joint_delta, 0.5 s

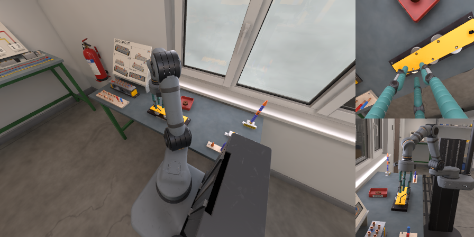R joints 65 -25 16 105 -14 62 -161, 412 -365 98, 10 -4 -99, -97 -23 -9, 40. Torso joints 629. Base. Head -59 49. Camera -20 102 670, 34 -56 -75, -86 -51 0

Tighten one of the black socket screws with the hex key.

R510490513565541390525460 B500500500
